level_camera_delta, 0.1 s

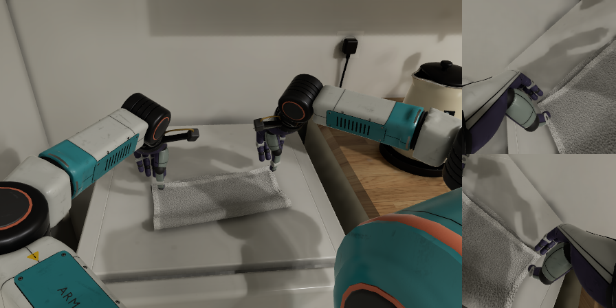R 106 547 736, 5 99 -11, -34 13 93, 33, tips 15 23 122, 21 71 123, 4 72 123, -12 72 119, -28 74 108. L -143 560 678, 2 99 -12, 18 -13 -98, 36, tips 15 -22 122, 21 -73 123, 4 -73 123, -13 -74 119, -28 -75 108. Camera 603, 2 58 81, 100 -3 0

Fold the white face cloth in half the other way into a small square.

R488480476501483500501t500500500i500500500m500500500r500500500l500500500 L500495500504517500505t500502500i500498500m500497500r500497500l500497499
